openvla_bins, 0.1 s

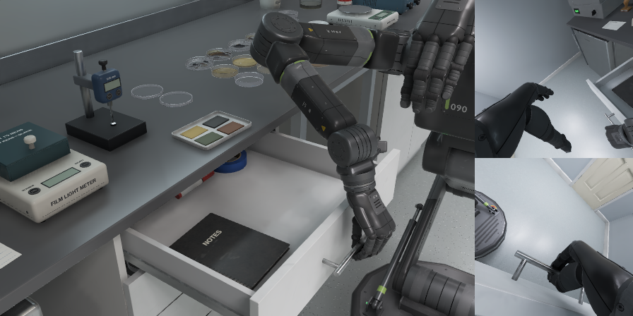R 250 180 1005, -24 77 59, 69 56 -46, 0, tips 13 38 123, 18 47 123, 5 46 123, -12 51 122, -28 60 110. L 267 -101 705, 3 87 50, 60 -41 69, 96, tips 15 12 123, 21 -106 124, 4 -106 125, -13 -107 122, -28 -104 102. Camera 687, -3 -87 -50

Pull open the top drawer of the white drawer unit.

128 127 127 128 128 128 1 128 128 128 128 128 128 128 129 128 128 129 128 128 128 128 128 128 128 128 128 128 255 128 128 128 128 128 128 128 128 128 128 128 128 128 128 128
